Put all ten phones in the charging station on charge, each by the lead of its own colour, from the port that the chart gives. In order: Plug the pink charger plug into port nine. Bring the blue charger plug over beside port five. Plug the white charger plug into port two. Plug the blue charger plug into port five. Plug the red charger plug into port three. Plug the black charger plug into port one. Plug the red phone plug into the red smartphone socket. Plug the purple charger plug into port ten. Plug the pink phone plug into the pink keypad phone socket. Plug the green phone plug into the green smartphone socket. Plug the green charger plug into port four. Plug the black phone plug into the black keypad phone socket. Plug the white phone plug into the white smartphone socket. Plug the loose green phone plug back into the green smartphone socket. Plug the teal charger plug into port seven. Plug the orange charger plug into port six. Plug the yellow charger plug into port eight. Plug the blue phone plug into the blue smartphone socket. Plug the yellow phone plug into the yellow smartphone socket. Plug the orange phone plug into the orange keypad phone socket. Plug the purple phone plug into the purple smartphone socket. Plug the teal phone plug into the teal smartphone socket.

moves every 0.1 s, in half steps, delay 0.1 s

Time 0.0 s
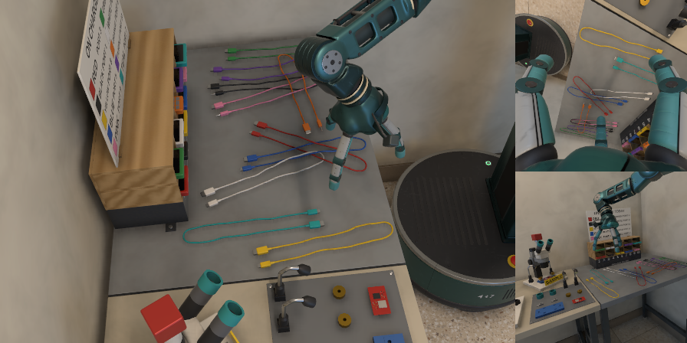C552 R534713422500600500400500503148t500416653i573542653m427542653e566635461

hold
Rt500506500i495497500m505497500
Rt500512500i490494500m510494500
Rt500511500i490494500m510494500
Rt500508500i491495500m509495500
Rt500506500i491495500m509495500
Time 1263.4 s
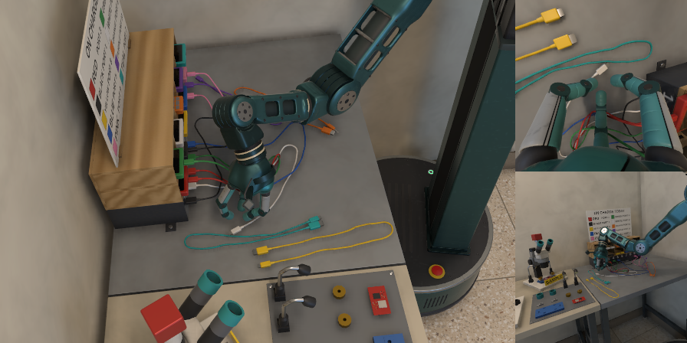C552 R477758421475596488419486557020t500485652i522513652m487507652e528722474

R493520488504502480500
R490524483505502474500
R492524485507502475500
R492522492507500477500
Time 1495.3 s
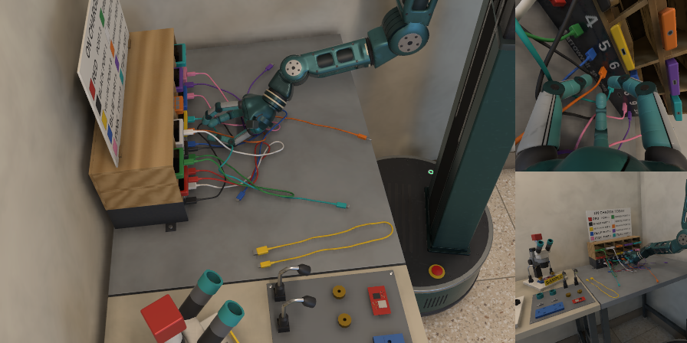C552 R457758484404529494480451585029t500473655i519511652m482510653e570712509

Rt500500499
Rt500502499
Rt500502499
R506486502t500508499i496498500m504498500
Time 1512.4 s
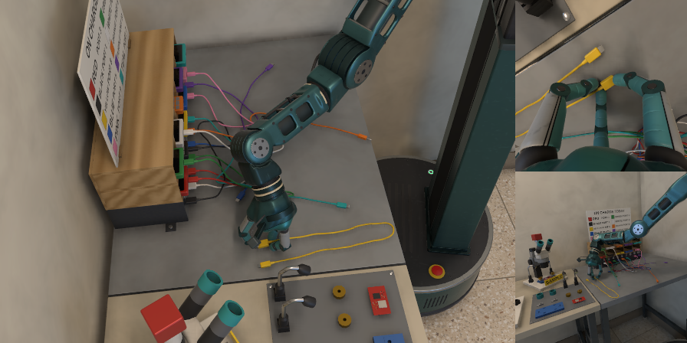C552 R491766407492600497439497579022t500486652i526515652m488507654e533696467

Ri500500501m498501501
R502502501501500502500i497498501m497502502
R502496501500500506500i495497501
R504494501i495497501m496502502
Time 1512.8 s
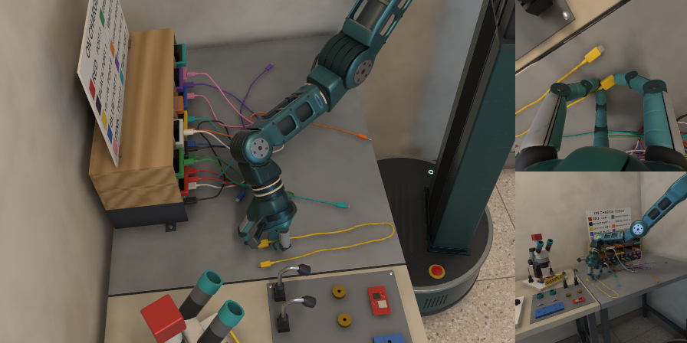C552 R491766407490600498439496579022t500486652i526515653m488507654e534697467

R504496501m497502502
R502502501t500499501i501500500m499500500
R500506500501500496500t500499500i502501499m501499498
R500508500500500494500m501500498
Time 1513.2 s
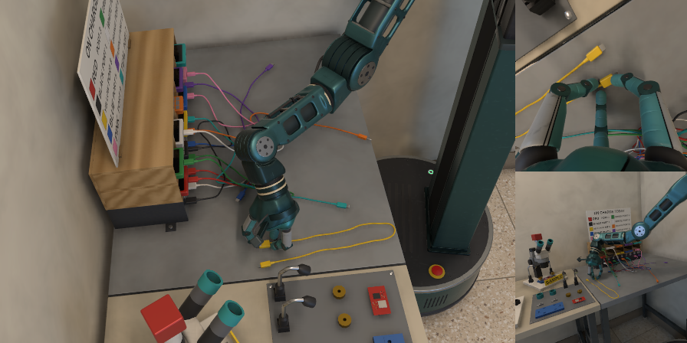C552 R492765407489599498439495579022t500486652i523513653m485508655e534697467

R500508500i503502500m501499498
R500508500501500498500i505503501
Ri506504502
R502506501i507504502
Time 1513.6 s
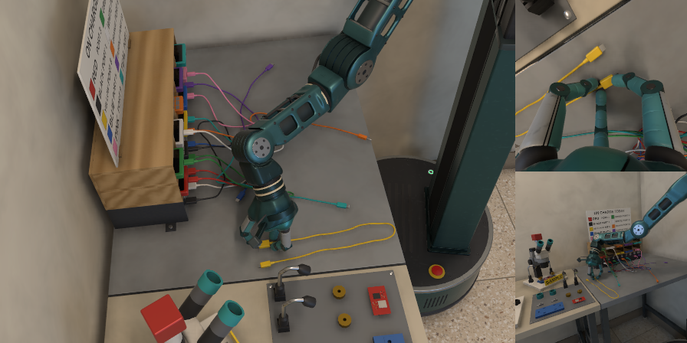C552 R492766407491600498439497579022t500485652i525514651m487507653e533696467

Ri505503502
Ri502501502
Ri497498501m500500501
Ri493496499
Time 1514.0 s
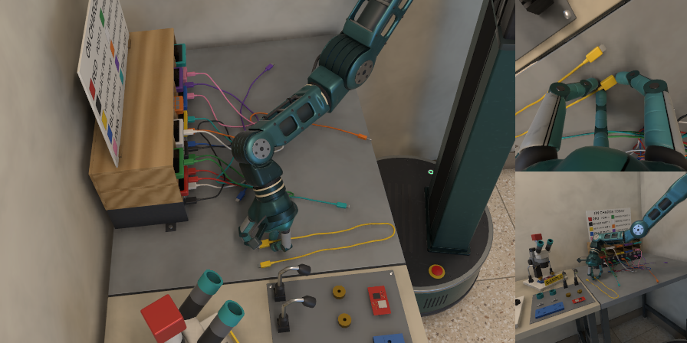C552 R492766407492600498439496579026t500485652i530517654m488507652e533696467

Ri490494498
Ri490494496m499501502
Rm498501502
hold
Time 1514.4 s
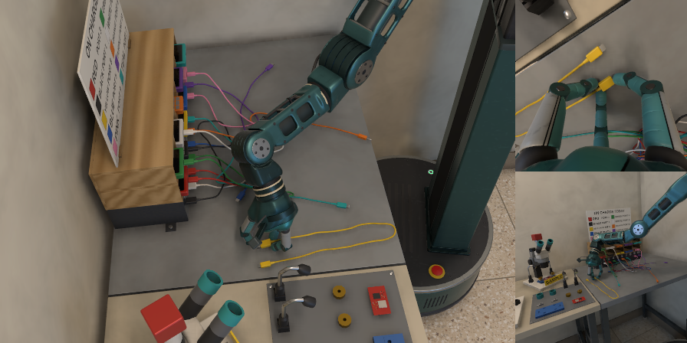C552 R492766407492600498439497579022t500485652i525514653m487507654e533696467

Ri496498498m498501501
Ri502501500m497502500
R502504501499500504500i506503502
R504498501500500508500i509505503
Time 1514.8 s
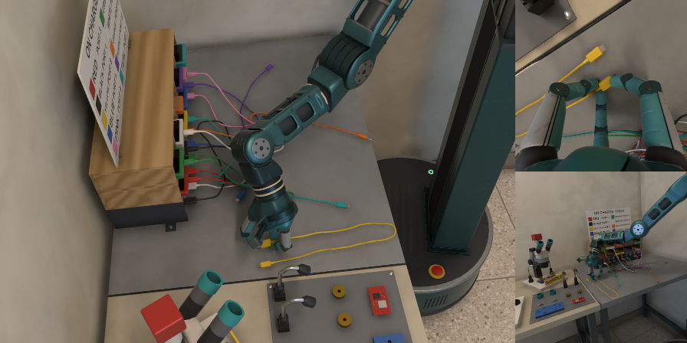C552 R492766407491600498439497579019t500485652i521512651m487507654e534697467

R503490503500500508500i510506503
R500486500i503502501
R500490500i498499499m501500499
R500496500t500499501i496498499
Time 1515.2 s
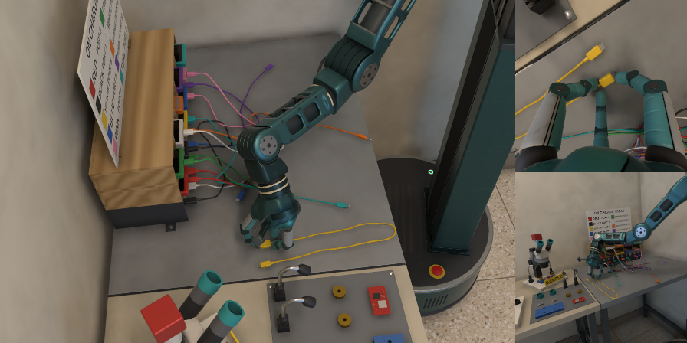C552 R492764407487599497440494579028t500485652i530517654m485509654e536699468

Ri496498499
hold
hold
hold
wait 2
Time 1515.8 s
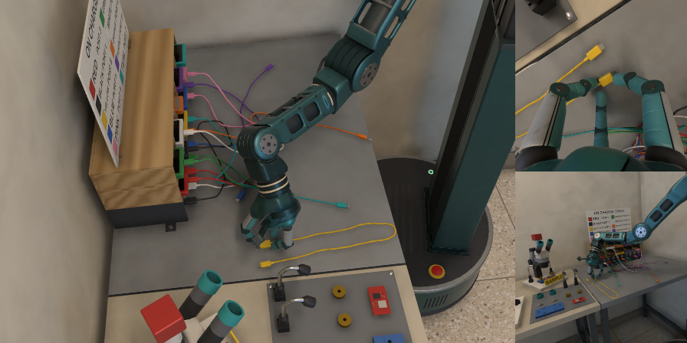C552 R492764407487599498439494579024t500484653i526515652m486508653e536699468

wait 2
R500504500502496499500
R500510500505492497500
R498512499505494491500
R498510499504498485500
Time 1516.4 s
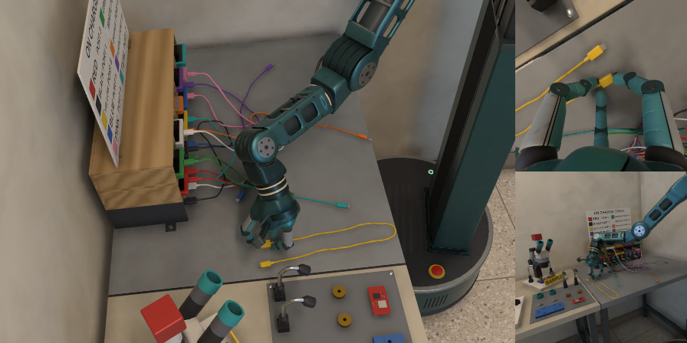C552 R492766407490600500436494577024t500484653i525515652m486508653e533696466

R498506499501500488500
R501506502
R503508503i500500502
hold
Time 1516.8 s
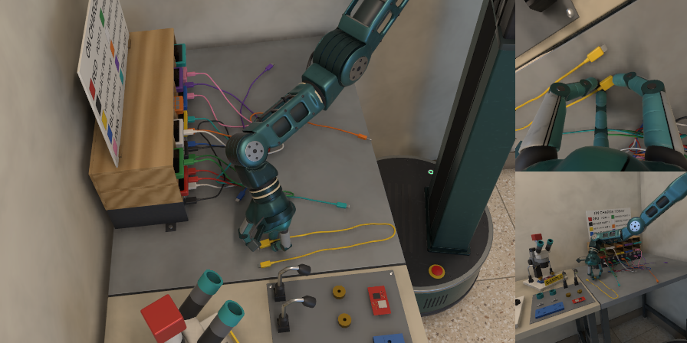C552 R492765407495600500436497577024t500484653i525514652m486508653e530692464

hold
hold
hold
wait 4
R507510504502500501500
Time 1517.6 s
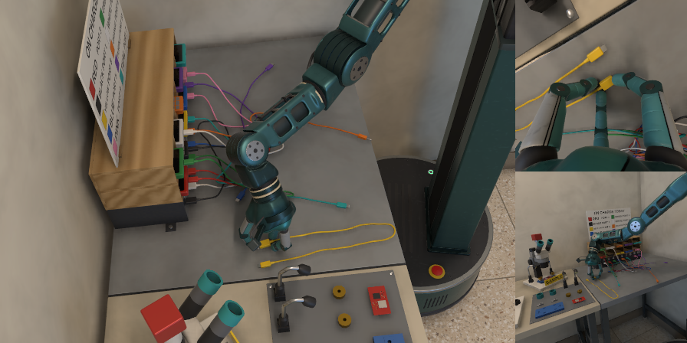C552 R492765407494600500436497577023t500484653i524514653m486508653e530692464

R509510505501500504500
hold
hold
hold
